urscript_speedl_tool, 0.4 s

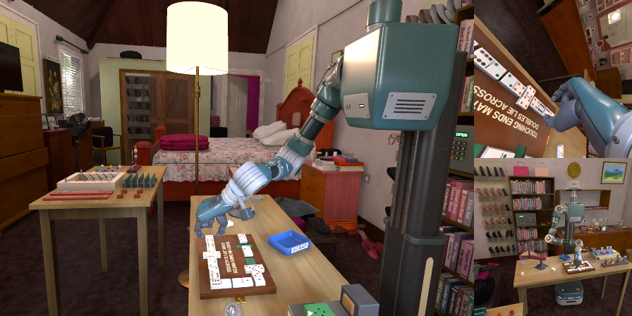R -67 358 755, -3 91 42, -99 2 -11, 19, tips 15 23 124, 15 71 125, 7 43 70, -10 41 61, -22 40 55. Base. Camera 1217, 1 17 99, 100 -3 0

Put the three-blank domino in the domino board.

speedl(in_tool([-0.211, -0.011, 0.032, 0.24, 0.01, 0.57]), a=5)
rq_move(199)
set_thumb([0.000, 0.000, 0.000])
set_index([0.000, 0.000, 0.000])
set_middle([0.000, 0.000, 0.005])
set_ring([0.000, 0.000, 0.006])
set_little([0.000, 0.000, 0.003])
set_base([0.000, 0.000, 0.000])
